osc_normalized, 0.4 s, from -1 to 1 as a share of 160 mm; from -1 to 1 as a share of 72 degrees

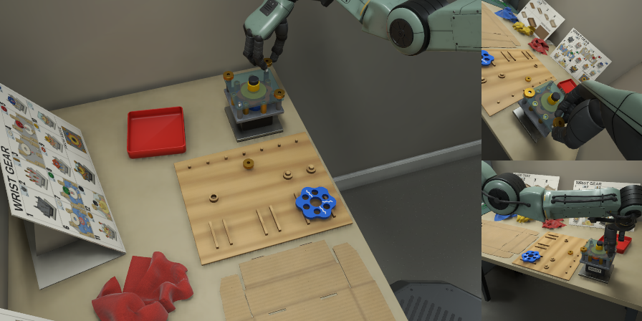R 742 -163 979, 0 0 -100, 42 91 0, 18, tips 20 35 148, 31 72 149, 8 71 150, -14 52 68. Base. Camera 263 716 1786, 34 -53 -77, -85 -52 -2

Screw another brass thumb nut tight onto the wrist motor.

[0.000, 0.009, -0.062, 0.000, 0.000, 0.000, 0.95, 0.000, 0.000, 0.000, 0.000, 0.000, 0.000, 0.000, 0.000, 0.000, 0.000, 0.000, 0.000, 0.000, 0.000, 0.000]
